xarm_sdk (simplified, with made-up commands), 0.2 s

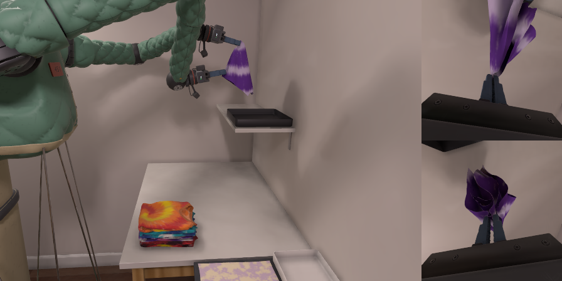R 751 293 1400, 98 -2 18, 2 100 1, 8. L 811 289 1524, 97 -1 -24, 1 100 0, 2. Base. Camera 442 -1033 1472, 19 94 -27, 98 -19 2
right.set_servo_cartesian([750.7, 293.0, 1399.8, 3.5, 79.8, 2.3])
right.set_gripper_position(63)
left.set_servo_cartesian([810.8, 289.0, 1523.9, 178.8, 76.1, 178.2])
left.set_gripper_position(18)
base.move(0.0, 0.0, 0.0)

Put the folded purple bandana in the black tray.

right.set_gripper_position(171)
left.set_servo_cartesian([810.8, 289.1, 1524.0, 178.8, 76.2, 178.2])
left.set_gripper_position(0)
